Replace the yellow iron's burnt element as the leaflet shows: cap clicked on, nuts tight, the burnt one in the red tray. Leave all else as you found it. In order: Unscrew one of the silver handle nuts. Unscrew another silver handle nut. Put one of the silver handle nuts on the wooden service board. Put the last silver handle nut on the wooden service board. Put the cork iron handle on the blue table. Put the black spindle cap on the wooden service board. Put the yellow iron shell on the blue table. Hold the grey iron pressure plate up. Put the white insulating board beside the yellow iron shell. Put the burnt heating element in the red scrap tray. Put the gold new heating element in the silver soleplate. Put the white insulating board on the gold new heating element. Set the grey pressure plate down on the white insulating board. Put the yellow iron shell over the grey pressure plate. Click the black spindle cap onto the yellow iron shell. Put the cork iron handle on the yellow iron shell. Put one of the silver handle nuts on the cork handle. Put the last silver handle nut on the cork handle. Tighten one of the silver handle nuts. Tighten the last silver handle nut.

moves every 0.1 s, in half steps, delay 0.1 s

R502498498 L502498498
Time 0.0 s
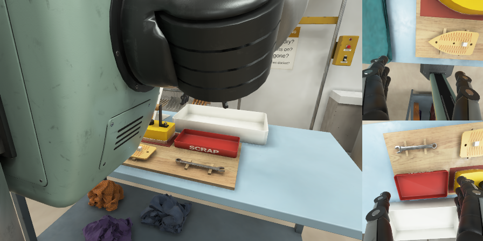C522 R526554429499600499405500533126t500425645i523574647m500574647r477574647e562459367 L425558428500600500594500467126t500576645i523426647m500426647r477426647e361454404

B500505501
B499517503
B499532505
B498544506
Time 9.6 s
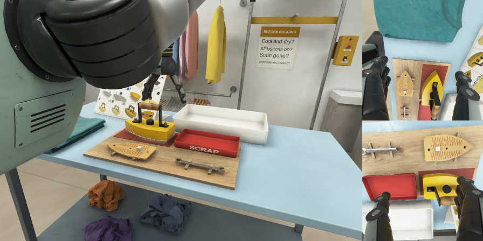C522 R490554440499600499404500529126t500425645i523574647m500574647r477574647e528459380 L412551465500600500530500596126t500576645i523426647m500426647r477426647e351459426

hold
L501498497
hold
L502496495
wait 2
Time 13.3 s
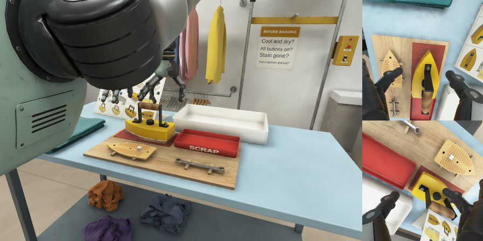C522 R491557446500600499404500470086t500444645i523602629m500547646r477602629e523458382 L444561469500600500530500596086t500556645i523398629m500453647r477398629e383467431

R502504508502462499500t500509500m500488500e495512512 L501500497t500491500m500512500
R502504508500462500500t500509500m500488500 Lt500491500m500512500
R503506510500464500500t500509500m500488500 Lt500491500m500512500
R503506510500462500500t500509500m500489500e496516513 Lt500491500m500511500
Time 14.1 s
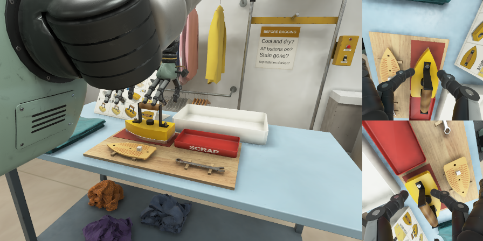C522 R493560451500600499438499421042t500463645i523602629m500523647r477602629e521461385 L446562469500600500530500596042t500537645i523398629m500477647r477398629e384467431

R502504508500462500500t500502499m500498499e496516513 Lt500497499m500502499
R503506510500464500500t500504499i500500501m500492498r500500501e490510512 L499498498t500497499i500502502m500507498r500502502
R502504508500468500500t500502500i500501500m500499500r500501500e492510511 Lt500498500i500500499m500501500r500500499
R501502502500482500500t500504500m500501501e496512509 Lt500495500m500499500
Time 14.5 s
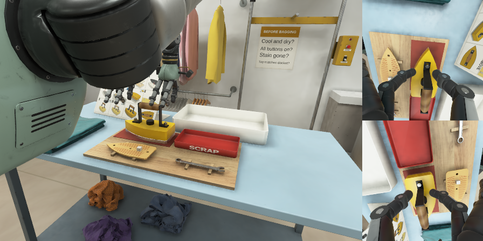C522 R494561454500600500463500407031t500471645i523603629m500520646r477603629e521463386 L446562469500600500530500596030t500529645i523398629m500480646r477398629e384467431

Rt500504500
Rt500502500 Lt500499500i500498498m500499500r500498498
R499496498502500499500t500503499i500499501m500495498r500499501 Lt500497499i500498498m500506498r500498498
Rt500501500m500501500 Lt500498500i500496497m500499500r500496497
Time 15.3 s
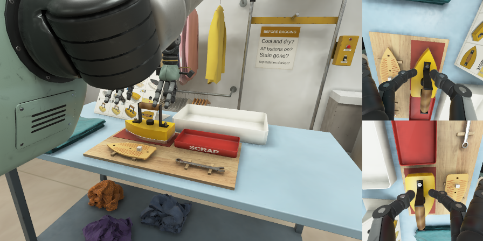C522 R494561454500600500471500404024t500476644i523602630m500518646r477602630e521464387 L446562469500600500530500596023t500523645i523398630m500482646r477398630e384467431

R497498495t500499501 L496498497
hold
L497498499
hold
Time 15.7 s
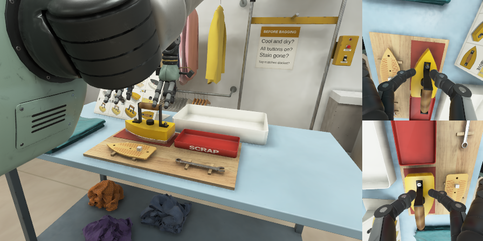C522 R494561454500600500471500404022t500478644i523602630m500518646r477602630e521463387 L446562469500600500530500596026t500523645i523398629m500479646r477398629e384467431

R499498498 L499500498
R496506502500510500500 L506508499500510500500
R491516505500524500500 L514518502500524500500
R488524508498532501500 L521526503502532499500
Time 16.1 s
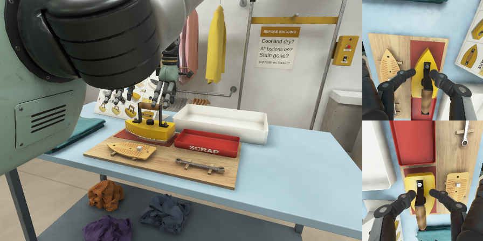C522 R494562454500600500468500405025t500478645i523602629m500521647r477602629e521464387 L447562469500600500532500595026t500523645i523398629m500479646r477398629e385468432

R489526510498534501500 L523528502502536499500
R488524508500534500500 L521528503500536500500
R488524506500536500500 L521528503499536498500
R490526507500534500500 L519536502501532497500
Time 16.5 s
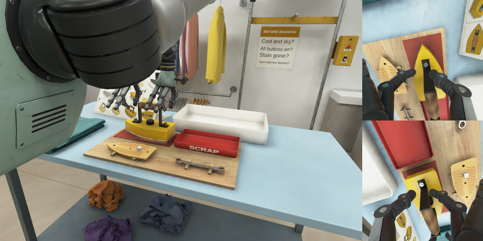C522 R491568457500600499443499418025t500478645i523602629m500521647r477602629e519470391 L452569471500600500558500581026t500523645i523398629m500479646r477398629e390470431

R488528508500534500500 L516548501502528499500
R490536507500530500500 L509550500500518500500e518544509
R494546505500522500500 L504542498
R495546503500512500500 L499532498
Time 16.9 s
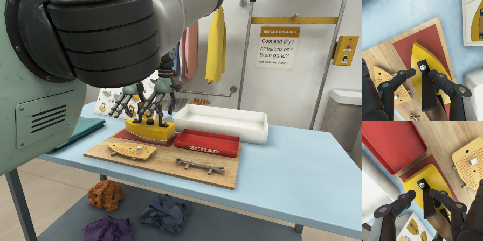C522 R489575459499600499425499434025t500478645i523602629m500521647r477602629e517476394 L455579471501600500571499570026t500523645i523398629m500479646r477398629e395477432

R496540500 L498526496
R498530496 L498516496
R500522496
R501514497
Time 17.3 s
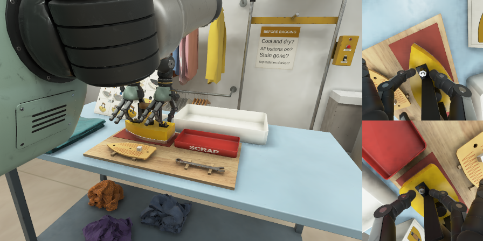C522 R489584459499600499423499436025t500478645i523602629m500521647r477602629e517482396 L455585471501600500571499570026t500523645i523398629m500479646r477398629e396481434

hold
hold
Rm500499500
Rt500504500m500495500 L496496497t500496500m500503500
Rm500494500 Lm500504500
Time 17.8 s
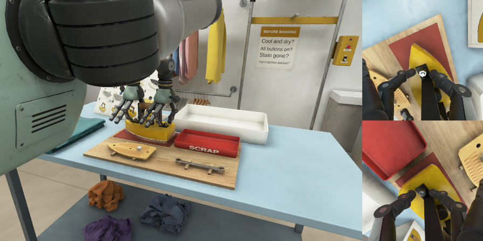C522 R489585459499600499423499436025t500478645i523602629m500520647r477602629e517483396 L455584471501600500571499570026t500523645i523398629m500479646r477398629e395481434

Rt500504500m500494500 Lt500496500
Rt500504500m500494499 Lt500496500m500504500
R498498496500494500500t500504500m500494499 Lt500496500m500504500
R498498496500468500500t500504500m500495500 Lt500496500m500504500
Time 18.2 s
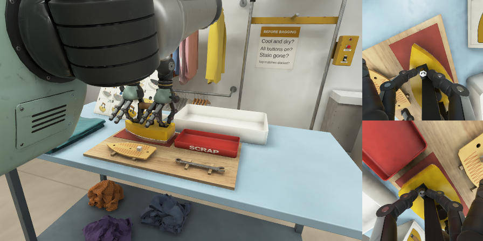C522 R489585459499600499423499436014t500482645i523602629m500513647r477602629e517483396 L455584471501600500571499570017t500518645i523398629m500483646r477398629e395481434

R499498498500440500500t500504500m500495500e482486505 L499498498500494500500t500496500m500504500
R499498498500420500500t500501500m500497499e487490502 L499498498500468500500t500496500m500504500
R499498498501410502500t500504498i500497503m500491496r500497503 L498500496500440500500t500501500m500504500
R501500497501400502500t500508497i500494505m500486493r500494505e497506504 L498500496500420500500t500499499m500502499
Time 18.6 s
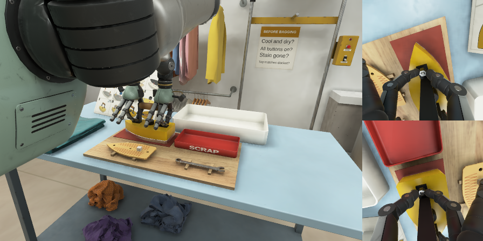C522 R489585459499600499461498408011t500483645i523602629m500512647r477602629e515481396 L455584471501600500559499581011t500515645i523398629m500487647r477398629e395481434

R501498497500400500500t500509496m500485493e498514505 L499500498500410500500t500495498i500502502m500507497r500502502
R504500498500436500500t500509497i500494505m500484493r500494505 L501498497499400498500t500490496i500506505m500511495r500506505
R502498499502476499500i500494505r500494505 L501498497499400498500t500489496m500514494
Ri500494505r500494505 L499498498500434500500i500506505r500506505
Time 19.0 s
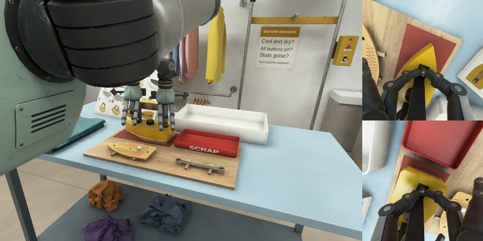C522 R489585459499600498517499401008t500486644i523596635m500511646r477596635e516481396 L455584471502600500493500600009t500515644i523401632m500488646r477401632e393487436

Ri500494504r500494504 Li500506505r500506505
R499498498500502500500i500496503r500496503 Lt500492497i500506505r500506505
Li500507505r500507505
R499498498500504500500t500506498i500498501m500488495r500498501 L499498498500502500500t500494498i500503502m500510496r500503502
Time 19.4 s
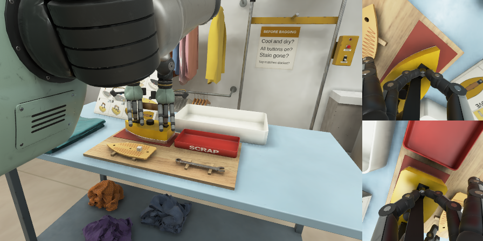C522 R489585459500600499517499401008t500486644i523590639m500511646r477590639e516481396 L455584471501600500474500597008t500514644i523407637m500488646r477407637e392489436

R501498497500516500500t500502499i500499500m500496498r500499500 L499498498500516500500t500498499i500498499m500503499r500498499
R501498497500534500500t500499500i500501499m500501500r500501499 L501498497500536500500t500501500i500495497m500499500r500495497
R501500497500566500500 L501498497500568500500
R501500497500588500500t500499500 L501498497500588500500t500501500
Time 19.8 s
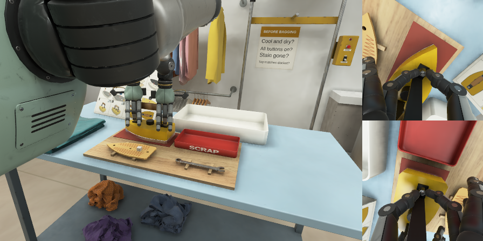C522 R489585459499600499498499400011t500485645i523589640m500513647r477589640e516482396 L455584471501600500493500600011t500515645i523407637m500487646r477407637e393488436

R501500497500564500500t500499500m500500499 L499498498502562499500t500501500m500499500
Rt500497500m500502500 L498498496502524499500t500502500
L497498499m500499499
R496498497500500500500m500502500 Lt500501499
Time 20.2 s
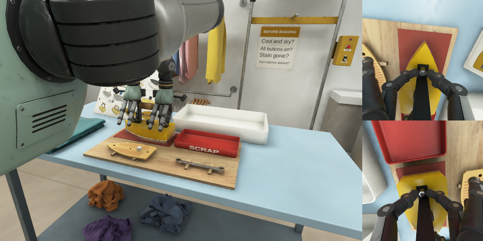C522 R489585459499600499462499408014t500483645i523590639m500514647r477590639e518486396 L455584471502600500530499596014t500517645i523406636m500485646r477406636e393485435

Ri500504498m500502500r500504498
Rt500501500i500508494r500508494
R499498498500506500500i500512490m500498500r500512490 L498498496501506502500t500500501i500492493m500500501r500492493e513496495
R499498498500546500500t500505500m500495500 L498498496501546502500t500497501m500503501e514486493
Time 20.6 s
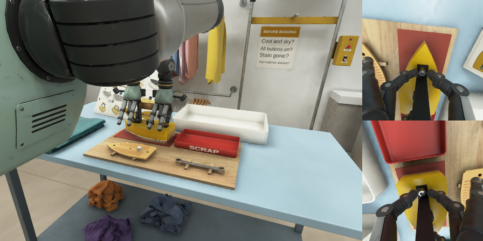C522 R489585459499600499461498408018t500481645i523595636m500517647r477595636e518486396 L455584471502600500530499595015t500518644i523405636m500484646r477405636e393485435

R498498496500582500500 L499498498500582500500
R500498496499568498500t500505500m500495500 L498498496500568500500t500496500m500504500
R501498497499532498500t500499500m500495500 L498498496500532500500t500495500m500502500
R498498496500484500500t500501500m500497499 L499498498500484500500t500499499m500503499
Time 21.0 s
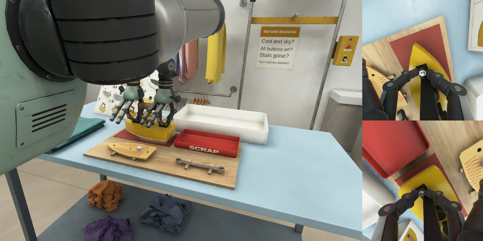C522 R489585459499600498425498433011t500484645i523602629m500513647r477602629e519489396 L455584471501600500568499573011t500515645i523398629m500487647r477398629e395482434

R498498496500444500500t500505498i500498502m500491496r500498502 L499498498500444500500t500496498i500502502m500508497r500502502
R499498498500420500500t500510496i500496504m500487494r500496504 L499500498500420500500t500492496i500506505m500513494r500506505
R499498498501410502500t500511496i500494505m500486494r500494505 L499498498499410498500t500491496m500515493
R499498498501400502500t500511496i500494505m500486494r500494505e485474501 L499498498499400498500i500506505r500506505
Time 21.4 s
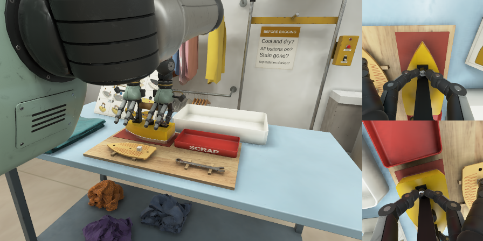C522 R489585459499600498460498408009t500485645i523601631m500511647r477601631e518487397 L455584471501600500531500595009t500514644i523401632m500488646r477401632e394484435

R499498498500400500500i500494505r500494505 L499498498500400500500i500506505r500506505
R499498498502436499500i500494505r500494505 L499496498500436500500i500507505m500514494r500507505
R499498498501476502500i500493505r500493505 L499498498500478500500i500507505r500507505
R499498498501496502500 Li500507504r500507504
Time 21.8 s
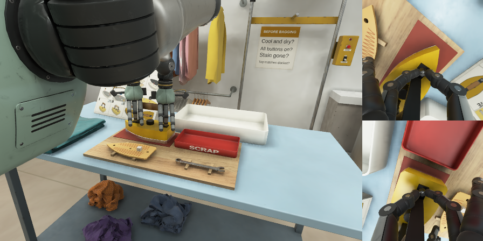C522 R489585459500600499515499401008t500485645i523595636m500511647r477595636e516482396 L455584471502600500476500597008t500514644i523406637m500488646r477406637e392489436

Ri500494504m500485493r500494504 L499498498500500500500i500507504r500507504
R498498496500504500500t500507497m500489495 L499496498500502500500t500494498i500504503m500510496r500504503
R499498498500516500500t500502499i500501500m500496498r500501500 L499498498500516500500t500498499i500499499m500504499r500499499e509492495
R499498498500534500500t500499500i500503498m500501500r500503498 L498498496500536500500t500501500i500496497m500499500r500496497
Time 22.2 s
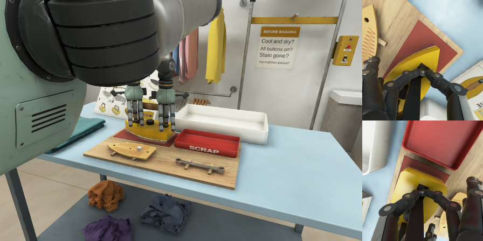C522 R489585459499600499516499401008t500485645i523588640m500511647r477588640e517482396 L455584471501600500475500597008t500514644i523414641m500488646r477414641e393489436

R499498498499568498500 L498498496502568499500
R499498498499588498500t500499500 L498498496502588499500t500501500m500499500
R498498496502562499500t500499500m500501500 L498498496500562500500t500501500
R500500496502524499500t500497500m500502500 Lt500502500i500499500m500499500r500499500
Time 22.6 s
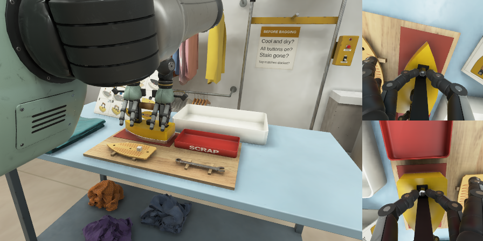C522 R489585459499600499466498406012t500484645i523591639m500514647r477591639e518485396 L455584471502600500526500597012t500516644i523410639m500486646r477410639e393485435

Rt500496500m500503500 Lm500499499
L499498498502500499500
Rt500498500i500503498m500502500r500503498
Rt500501500i500507495r500507495 L497498499500500500500i500498498r500498498
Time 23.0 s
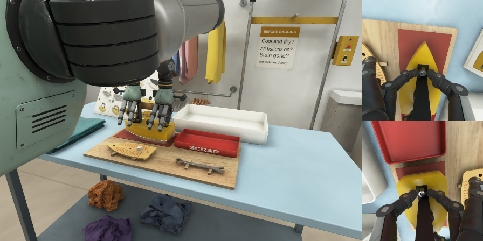C522 R489585459499600499462499408018t500480645i523591639m500516647r477591639e519486396 L455584471502600500530499595015t500518645i523409639m500485646r477409639e393485435

Ri500509493r500509493 Lm500499501
Ri500507494r500507494 Li500495496r500495496
R499498498500508500500t500502500i500506495m500497500r500506495 L498498496500508500500t500499501i500489491r500489491
R499498498500546500500t500505500m500494500 L498498496500546500500t500496500m500504500
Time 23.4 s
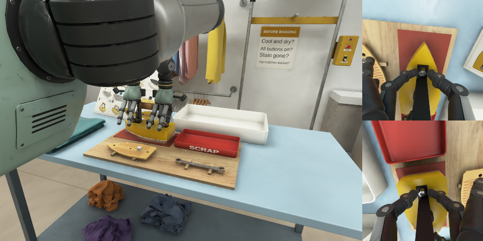C522 R489585459499600499461499408018t500481645i523598633m500517647r477598633e519486396 L455584471502600500530500595016t500518644i523407636m500484646r477407636e393485435

R498498496500582500500t500505500 L498498496503582501500m500505500
R500498496500568500500t500505500m500494499 L499500498503568501500t500495500m500505500
R501498497500532500500t500502499m500496498 L501498497500530500500t500499500m500501500
R499498498500484500500t500505498i500499501m500490496r500499501e488496506 L498498496500482500500t500496499m500505498
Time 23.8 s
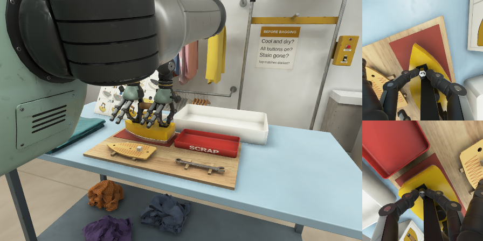C522 R489585459499600499425499434011t500484645i523602630m500513648r477602630e520489396 L455584471501600500568499573011t500515645i523398629m500487647r477398629e395482434

R499498498500444500500t500508496i500495504m500485493r500495504 L499500498500444500500t500493497i500502502m500511495r500502502
R499498498500420500500t500509496i500492507m500485493r500492507 L499500498499420498500t500490495i500505504m500515493r500505504
R499498498500410500500t500510496m500484493 L499498498499410498500t500491496i500506505m500514494r500506505
R499496498500398500500i500494505r500494505 L499498498499400498500t500491496i500506505m500514494r500506505e500524504
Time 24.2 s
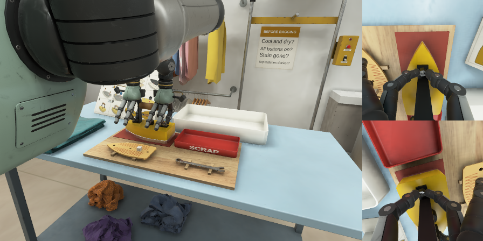C522 R489585459499600499460498409008t500485645i523597634m500512647r477597634e519487396 L455584471502600500531499595008t500514645i523401631m500488646r477401631e394484435

R499496498500398500500i500493505r500493505e480472501 L499496498498400501500i500506505r500506505
R499496498500436500500 L498496496500436500500i500507505r500507505
L498498496500476500500i500507504r500507504
R498498496501496502500i500497502r500497502 Li500507504r500507504
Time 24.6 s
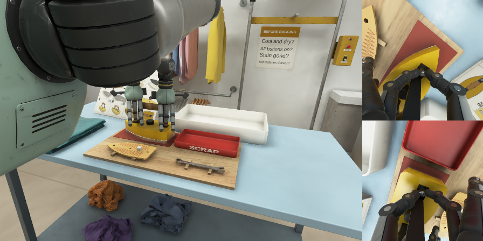C522 R489585459500600498516498401008t500486645i523590639m500511647r477590639e516482396 L455584471502600500475500597008t500514644i523408637m500488646r477408637e392488436

Li500507504r500507504
Ri500497502r500497502
Li500505503r500505503
Li500505503r500505503
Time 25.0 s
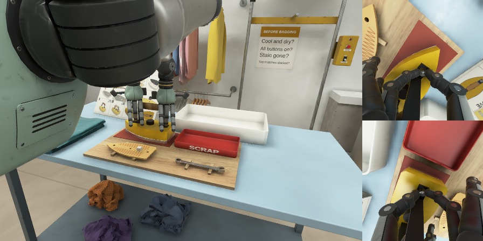C522 R489585459499600499517499401008t500486645i523587641m500511647r477587641e516482396 L455584471501600500475500597008t500514644i523415641m500488646r477415641e393488436

hold
L498496496i500505503r500505503
hold
hold
R499496498502516499500t500507497m500489495 L498496496500516500500t500493498m500511496
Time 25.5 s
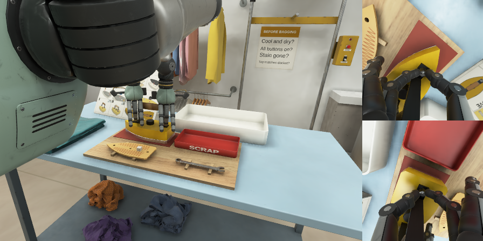C522 R489585459499600499517499401008t500486645i523586642m500511647r477586642e517482396 L455584471501600500475500597008t500514644i523421644m500488646r477421644e393488436

R499496498502536499500t500502499m500496499 L498496496500536500500t500498499i500499500m500504499r500499500
R499498498500568500500t500499500m500501500 L498496496502568499500t500501500i500499499m500499500r500499499
R499498498499588498500 L498498496502588499500i500499499r500499499
R498498496499562498500t500499500 L499498498500562500500m500499500
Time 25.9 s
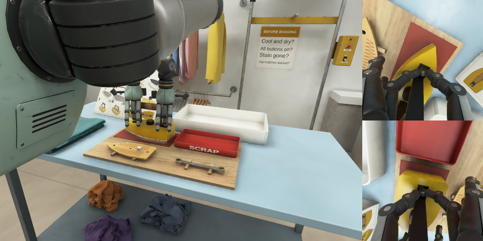C522 R489585459499600499489499401010t500485645i523586642m500513647r477586642e518484396 L455584471501600500503500600010t500515645i523421645m500488646r477421645e393487436

R498498496500524500500t500499500m500500499 L499498498500524500500t500501500m500499500
Rt500497500m500503500 Lt500502500m500498500
R499498498500500500500t500497500 Lt500502499m500498499
Rt500497500m500502500
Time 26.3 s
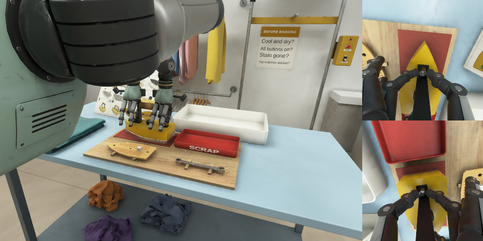C522 R489585459499600499462499408013t500483645i523586642m500514647r477586642e518486396 L455584471502600500530500595013t500517645i523421644m500486646r477421644e393485435

Rt500499500i500506496m500502500r500506496 Lt500501500i500493497m500499500r500493497
Ri500511492r500511492 Li500488493m500499501r500488493
Ri500511492r500511492 Li500486492m500499501r500486492
R500498496500526500500t500503500i500512490m500495500r500512490 L498498496500526500500t500498501i500482487m500501501r500482487
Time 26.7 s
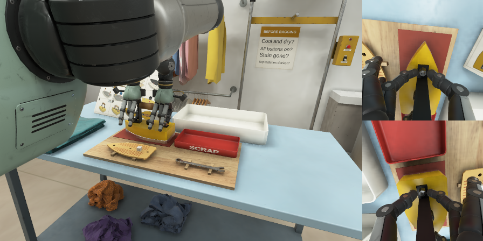C522 R489585459499600499461498408018t500481645i523589640m500516647r477589640e518486396 L455584471502600500530500595016t500518644i523417643m500484646r477417643e393485435

R498498496500570500500t500505500 L498498496503570501500t500496500m500504500
R499500498500580500500m500494500 L501498497503580501500t500495500m500505500
R501500497499552498500t500502500m500494500 L499498498500552500500t500499500m500505500
R500498496500506500500t500502499m500495498 L498498496500506500500t500499499i500499499m500502499
